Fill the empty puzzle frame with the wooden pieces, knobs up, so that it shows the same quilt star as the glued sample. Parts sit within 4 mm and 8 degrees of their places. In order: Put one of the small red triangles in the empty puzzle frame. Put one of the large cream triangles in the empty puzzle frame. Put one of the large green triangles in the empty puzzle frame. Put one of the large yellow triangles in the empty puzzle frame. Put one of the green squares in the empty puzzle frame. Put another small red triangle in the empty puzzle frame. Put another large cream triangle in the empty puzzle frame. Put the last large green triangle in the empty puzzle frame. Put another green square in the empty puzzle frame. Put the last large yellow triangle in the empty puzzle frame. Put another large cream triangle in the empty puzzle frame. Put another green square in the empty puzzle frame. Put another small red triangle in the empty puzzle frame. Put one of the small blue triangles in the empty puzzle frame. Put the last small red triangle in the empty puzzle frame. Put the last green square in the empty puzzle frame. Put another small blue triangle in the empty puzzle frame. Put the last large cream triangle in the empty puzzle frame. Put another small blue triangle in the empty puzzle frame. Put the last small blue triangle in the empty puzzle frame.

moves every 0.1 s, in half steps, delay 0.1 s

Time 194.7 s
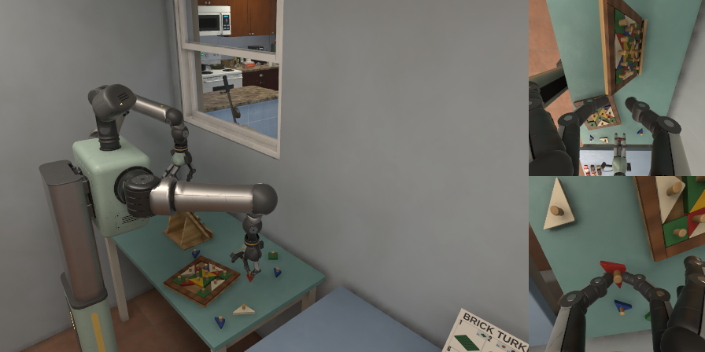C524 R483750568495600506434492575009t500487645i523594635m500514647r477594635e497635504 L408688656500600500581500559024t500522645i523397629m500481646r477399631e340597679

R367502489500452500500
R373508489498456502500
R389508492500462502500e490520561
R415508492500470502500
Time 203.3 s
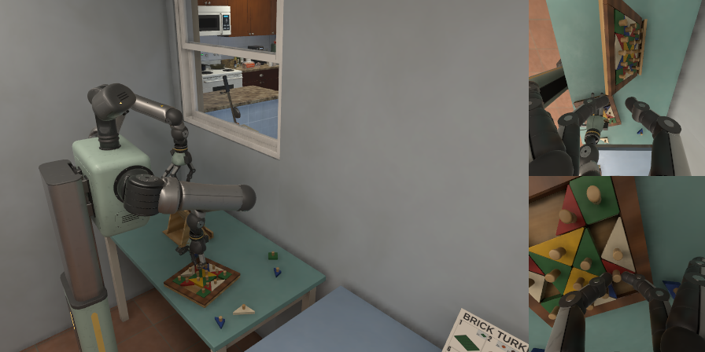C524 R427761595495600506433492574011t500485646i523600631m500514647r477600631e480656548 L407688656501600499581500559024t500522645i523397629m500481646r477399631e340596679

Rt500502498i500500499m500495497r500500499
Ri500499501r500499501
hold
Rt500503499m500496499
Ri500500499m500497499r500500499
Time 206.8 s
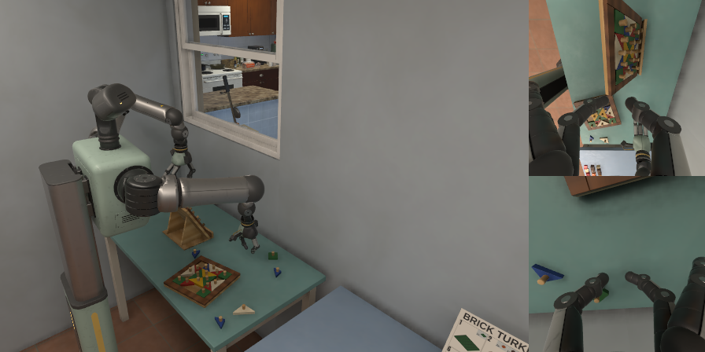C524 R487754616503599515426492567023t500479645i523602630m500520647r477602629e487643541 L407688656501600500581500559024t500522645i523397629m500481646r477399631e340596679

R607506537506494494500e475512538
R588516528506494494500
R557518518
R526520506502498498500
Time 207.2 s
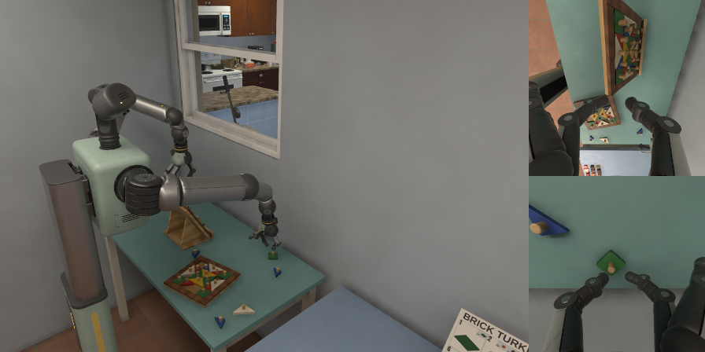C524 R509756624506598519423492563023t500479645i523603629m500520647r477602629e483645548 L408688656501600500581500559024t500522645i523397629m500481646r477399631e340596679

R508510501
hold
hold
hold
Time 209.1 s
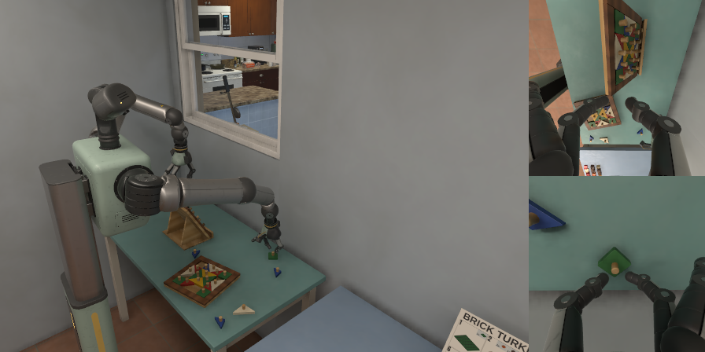C524 R511760624506598520423492564023t500479645i523603629m500520647r477602629e480650551 L407688656501600499581500559024t500522645i523397629m500481646r477399631e340596679

R498516498
R498508498
hold
hold
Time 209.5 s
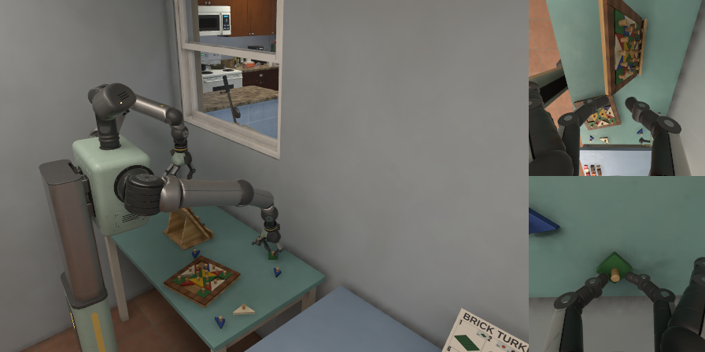C524 R511765625506598520424492564023t500479645i523603629m500520647r477602629e478653552 L407688656501600499581500559024t500522645i523397629m500481646r477399631e340596679

hold
R500498496t500504500m500496500
Rt500506500m500495500
Rm500495500
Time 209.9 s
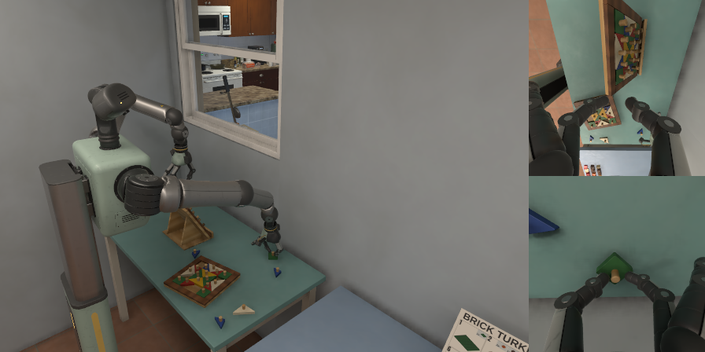C524 R511765625506598520424492564020t500480645i523603629m500518647r477602629e478654552 L408688656501600500581500559024t500522645i523397629m500481646r477399631e340596679

Rt500506500m500494500
Rt500506500m500494500
Rt500506500m500494500
Rt500503499i500499501m500496498r500499501
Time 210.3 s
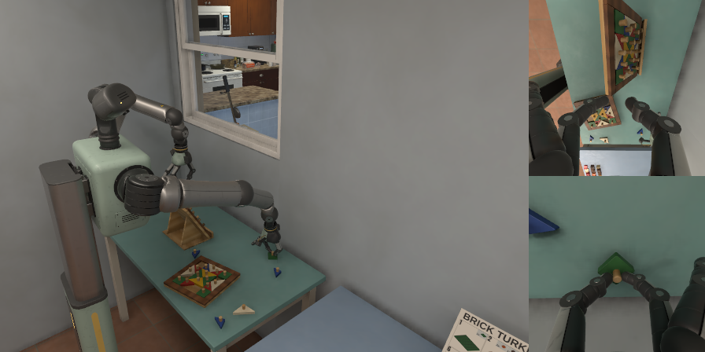C524 R511765625506598520424492564010t500486646i523603629m500514648r477602629e478654552 L407688656501600499581500559024t500522645i523397629m500481646r477399631e340596679

Rt500502498i500496504m500495497r500496503
R498492496i500494505r500495504
R498480496i500495504m500496498r500495504
R492460495500498500500
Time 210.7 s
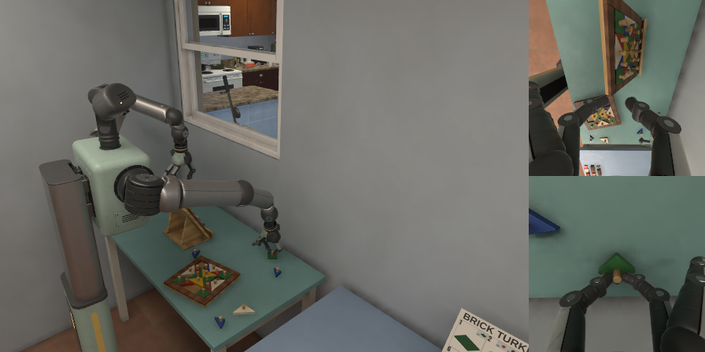C524 R510764624506598520424492564010t500486645i523598633m500513647r477598632e478653552 L408688656501600499581500559024t500522645i523397629m500481646r477399631e340596679

R477436492500492500500i500497502r500497503
R451434483500484500500
R418456476500474502500e529454462
R396478469500464502500e522468470
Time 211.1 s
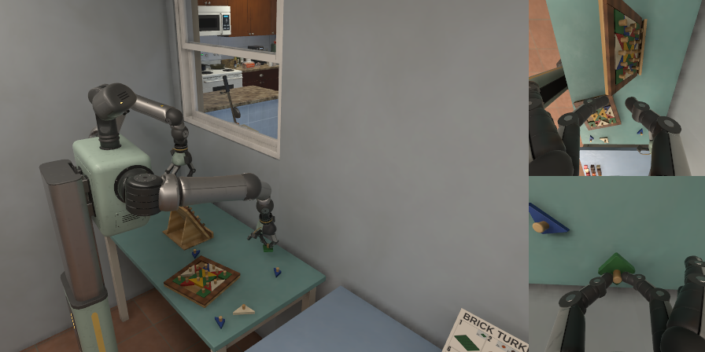C524 R503752622505598520418492557010t500486645i523595635m500513647r477596635e485644546 L408688656501600499581500559024t500522645i523397629m500481646r477399631e340596679

R383490466500458500500r500501499e514476477
R377498466500458500500e507484487
R377500466498458502500e502492498
R379498466498458502500r500499500e498494504
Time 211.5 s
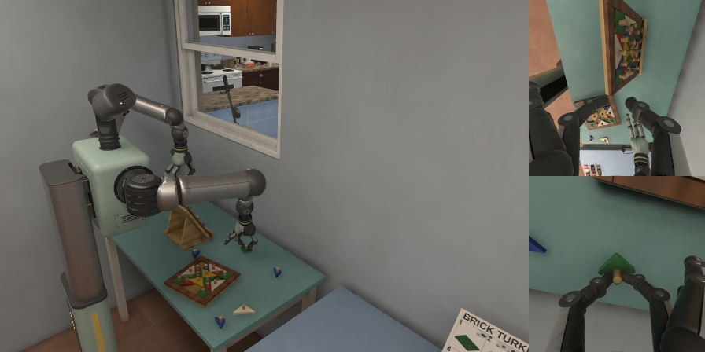C524 R477750615499598521405493529010t500486645i523595635m500513647r477596635e488637540 L407688656501600499581500559024t500522645i523397629m500481646r477399631e340596679

R375498467500458502500e495494512
R377500466500458502500
R379504466498458502500
R390506470500462500500
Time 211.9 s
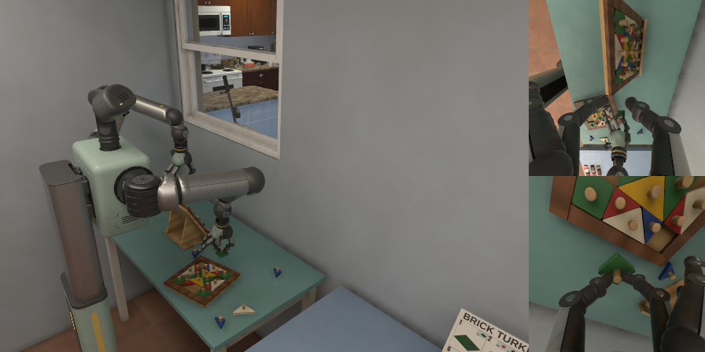C524 R450751608492598519400492497010t500486645i523595635m500513647r477594635e488636542 L407688656501600499581500559024t500522645i523397629m500481646r477399631e340597679

R402508473500466500500e480510533
R428506479500474502500e480508529
R459504487500486502500
R483504493500494500500
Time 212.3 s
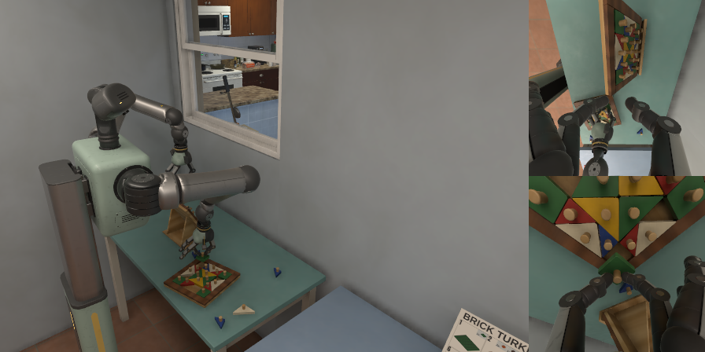C524 R431752603488598517404492475010t500486645i523595635m500513647r477595635e484638549 L407687656501600499581500559024t500522645i523397629m500481646r477399631e340596679

hold
hold
hold
hold
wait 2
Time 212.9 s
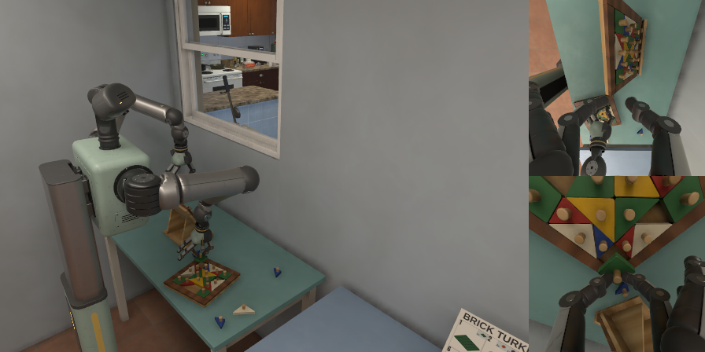C524 R430753603487598516404492473010t500486645i523595635m500513647r477595635e483639550 L408688656501600499581500559024t500522645i523397629m500481646r477399631e340596679

R500498498
hold
hold
R500498498
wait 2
R500510496502502496500
R500522496503506492500
R500524496
R498522496
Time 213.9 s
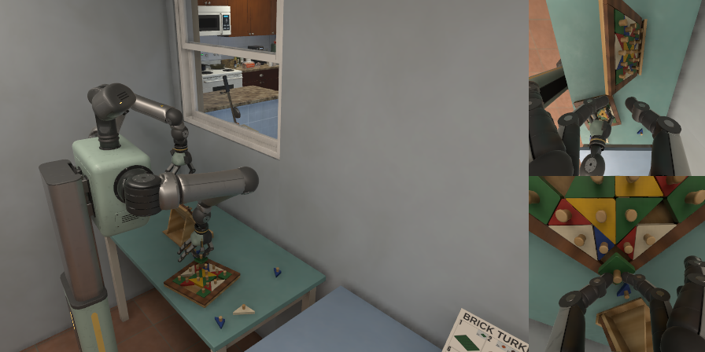C524 R430755603491598518403495475010t500486645i523595635m500513647r477595635e482640551 L408688656501600500581500559024t500522645i523397629m500481646r477399631e340596679

R500514496502500498500
R500508496
hold
R500502498
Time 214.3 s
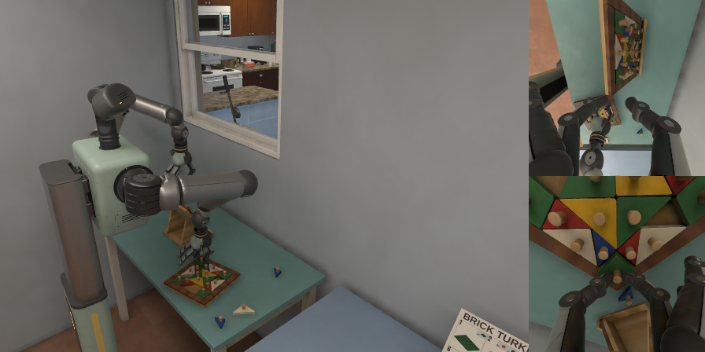C524 R430759603492598518403497476010t500486645i523595635m500513647r477595635e481643551 L408688656501600499581500559024t500522645i523397629m500481646r477399631e340596679

R500502496
R500504494
R500504496
R500504498
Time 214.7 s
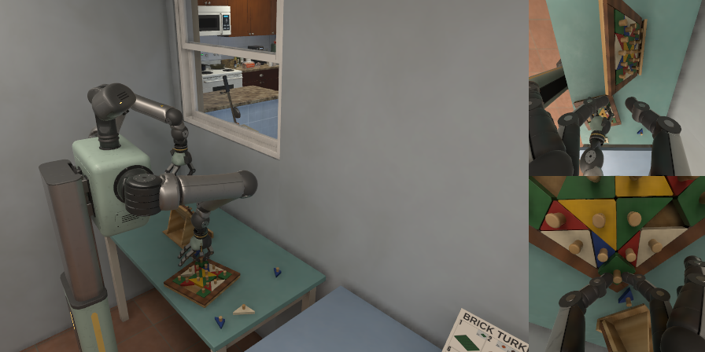C524 R430760603492598518403497475010t500486645i523595635m500513647r477595635e481644551 L407688656501600499581500559024t500522645i523397629m500481646r477399631e340596679

R500504498
R500506498
R500506498
R498504498
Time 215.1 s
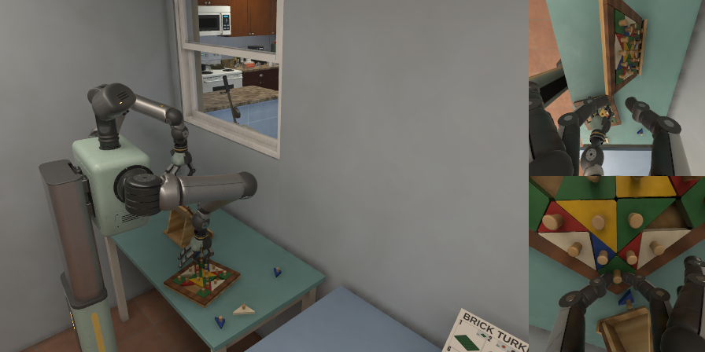C524 R430761603492598518403497476010t500486645i523595635m500513647r477595635e481645551 L407688656501600499581500559024t500522645i523397629m500481646r477399631e340596679

hold
hold
hold
R500500498t500501500m500498500
Rt500499500m500499500
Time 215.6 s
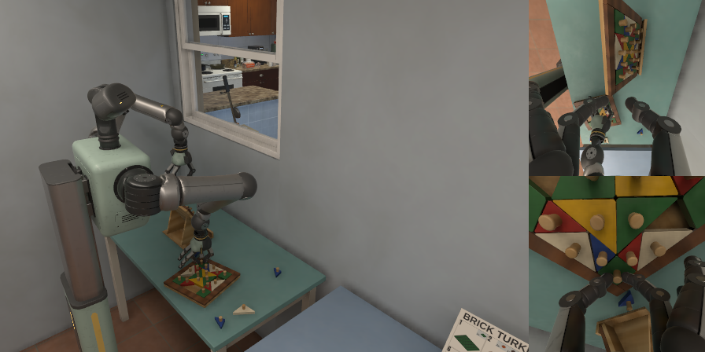C524 R430762603492598518403497476010t500486645i523595635m500513647r477595635e481646551 L407688656501600499581500559024t500522645i523397629m500481646r477399631e340596679

R500500498m500501500
Rt500499500
Rt500499500m500501500
R500496498t500498500m500502500
R498486498t500493500i500501500m500505500
R496474502i500504497m500505500r500504497
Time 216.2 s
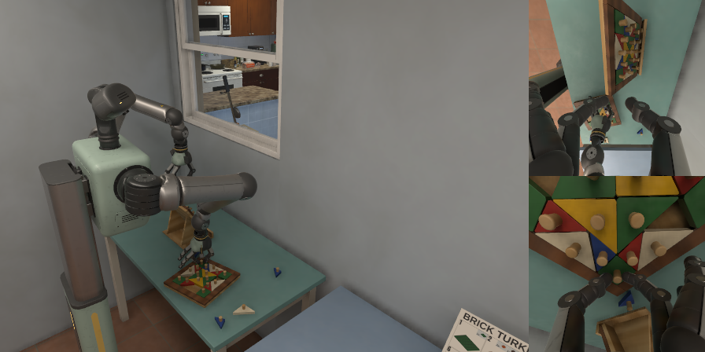C524 R430762603492598518403497476014t500484645i523595635m500515647r477595635e481646551 L408688656501600499581500559024t500522645i523397629m500481646r477399631e340596679

R491462517500500502500t500495500i500505496r500506496e495472514
R483456537498502502500t500498500i500504496r500506496
R468470564498502502500i500505495r500504497
R460490587498502504500r500502498
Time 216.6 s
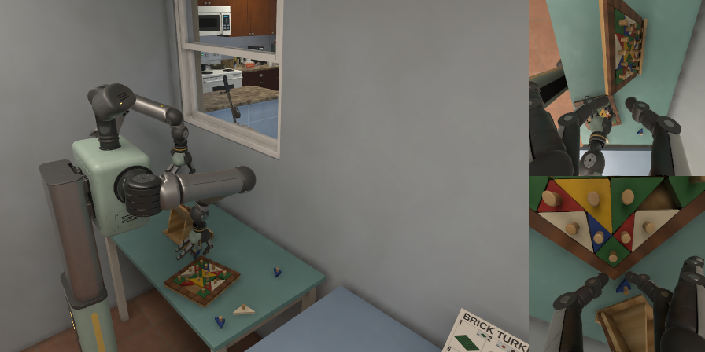C524 R427754609491598518403496476023t500479645i523597634m500520647r477601631e480641554 L408687656500600500581500559024t500522645i523397629m500481646r477399631e340596679

R458508587498502504500
R465518575500502504500i500505495r500502498e447520550
R475520550e458522535
R488516523e477516518
